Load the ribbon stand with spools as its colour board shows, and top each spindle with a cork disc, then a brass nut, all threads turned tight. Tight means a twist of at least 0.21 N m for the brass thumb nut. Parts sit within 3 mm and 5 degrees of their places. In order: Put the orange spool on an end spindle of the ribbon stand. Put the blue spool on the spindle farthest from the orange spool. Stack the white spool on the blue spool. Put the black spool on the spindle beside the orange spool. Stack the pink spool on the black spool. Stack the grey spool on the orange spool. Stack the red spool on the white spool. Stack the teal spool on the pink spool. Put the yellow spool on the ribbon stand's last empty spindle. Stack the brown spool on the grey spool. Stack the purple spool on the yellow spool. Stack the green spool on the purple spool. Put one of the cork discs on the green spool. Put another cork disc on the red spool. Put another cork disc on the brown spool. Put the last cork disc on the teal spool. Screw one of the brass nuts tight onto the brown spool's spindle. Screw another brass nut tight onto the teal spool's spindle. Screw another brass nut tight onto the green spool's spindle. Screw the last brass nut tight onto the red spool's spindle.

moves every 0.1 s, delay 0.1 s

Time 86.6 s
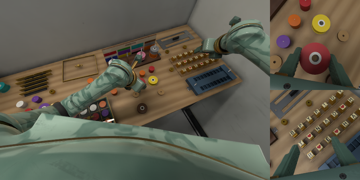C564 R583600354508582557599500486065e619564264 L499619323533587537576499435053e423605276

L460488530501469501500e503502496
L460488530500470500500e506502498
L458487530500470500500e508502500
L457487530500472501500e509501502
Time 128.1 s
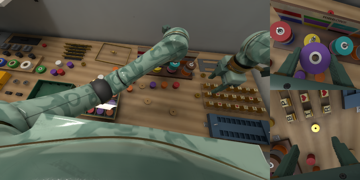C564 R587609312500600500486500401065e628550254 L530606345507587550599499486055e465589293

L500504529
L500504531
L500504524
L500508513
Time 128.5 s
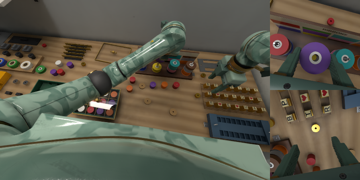C564 R587609312500600500486500401065e628550253 L530608356507587549599500487055e464583300

L500514504
L499519500
L499522500
L500523499
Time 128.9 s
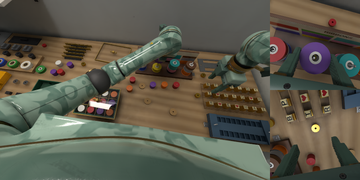C564 R587609312500600500486500401065e628550254 L530616358507587550599500486055e462584300

L500523499
L499524500
L499521501
L499516500
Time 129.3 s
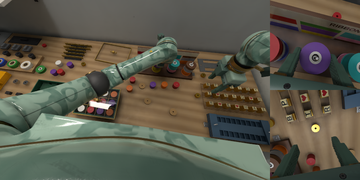C564 R587609312500600500486500401065e628550254 L530626358507587550599500486055e461585299

L499510500
L499505500
hold
hold
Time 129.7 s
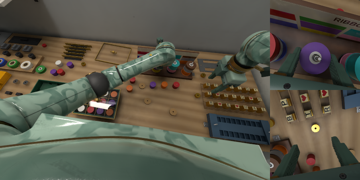C564 R587609312500600500486500401065e628550254 L530629358508586550599499486055e461586299

L499501500500500501517
hold
L500499500
hold
L500494499
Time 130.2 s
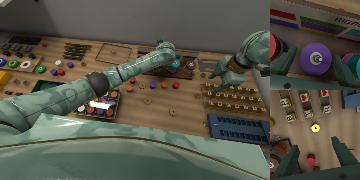C564 R587609312500600500486500401065e628550254 L530629358507586550599500486072e461586299

L500486499
L500474500
L500460500
L494454499500499500500
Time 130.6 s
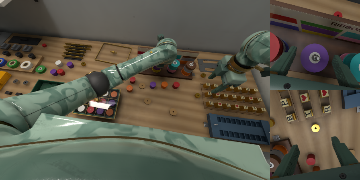C564 R587609312500600500486500401065e628550254 L530621358507586550599500486072e462584300

L483456499500498500500
L468468500500496500500
L455486501500494500500
L447500501500492501500
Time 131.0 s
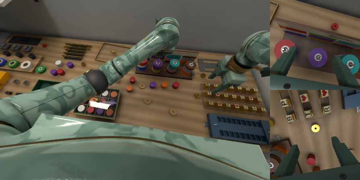C564 R586609312500600500486500401065e628550254 L520605358505586550600499490072e456587299

L445506500499490501500
L446508500499489500500
L446508500500489500500
L445508500500488501500e474515485
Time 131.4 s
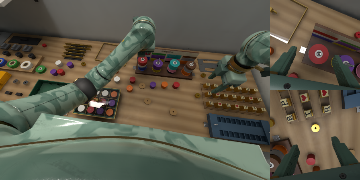C564 R587609312500600500486500401065e628550254 L497607358498587550600499505072e443594295

L445509500500488501500e475513485
L445509500500487501500
L445508500500486501500
L446508500500486500500
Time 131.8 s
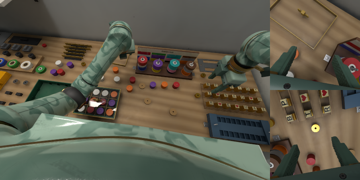C564 R587609312500600500486500401065e628550254 L473610358489586549597500523072e432599288

L445508499500486500500
L445507499499486500500
L446507499499486501500
L447508499500485501500
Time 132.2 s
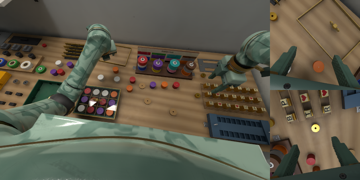C564 R587609312500600500486500401065e628550254 L449614358479587545591499542072e420601283

L447507499500485500500
L446507499500486500500
L446507499500486500500
L446507499500485500500
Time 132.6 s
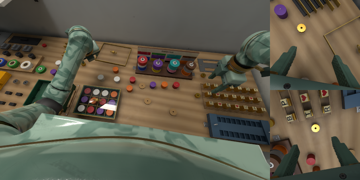C564 R587609312500600500486500401065e628550254 L426617357470587540579500561072e409599278

L448507499500486501500
L447508499500486501500
L447507499500487500500
L447507498500487500500
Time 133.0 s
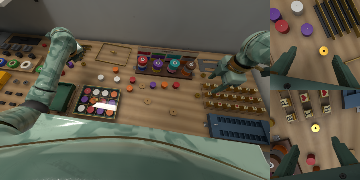C564 R587609312500600500486500401065e628550254 L406620357463587533566500575072e401597276

L447506498500487500500e484492495
L447506499500488500500
L447507499500489500500
L448507498500490501500
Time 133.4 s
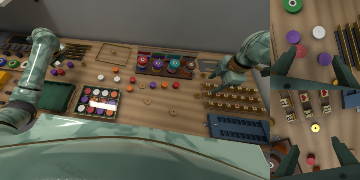C564 R587609312500600500486500401065e628550254 L382623356457587525551500586072e393593274

L448507498500490501500
L448507499500491500500
L450506500501492500500
L457505500501494500500
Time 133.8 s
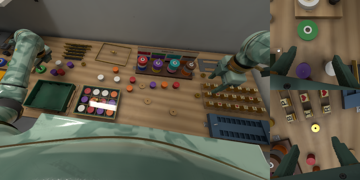C564 R587609312500600500486500401065e628550254 L356627356454587518536500593072e385585275

L468503499500496500500
L482501499500498501500
L493500500
hold
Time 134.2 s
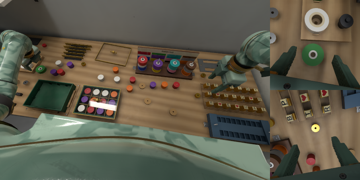C564 R587609312500600500486500401065e628550254 L344628355452587515531500595072e383582276

L501500500500500500500
hold
hold
L499507500
L497515500
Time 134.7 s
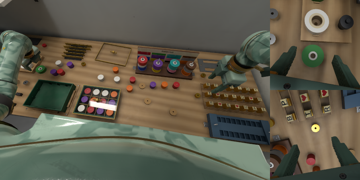C564 R587609312500600500486500401065e628550254 L344629356452587515531500595072e383582276

L498520500
L500520500
L500514500
L500508500
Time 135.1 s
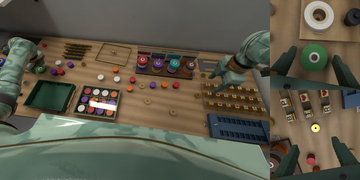C564 R587609312500600500486500401065e628550254 L344638356452587515531500595072e385583277

L500507500
L500508499
L500505500
hold
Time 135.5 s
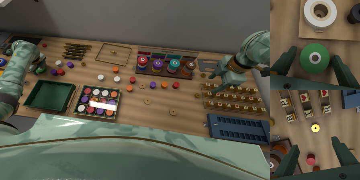C564 R587609312500600500486500401065e628550254 L344641356452587515531500595072e386584278

hold
L501500499
hold
L500500499500500500477
hold
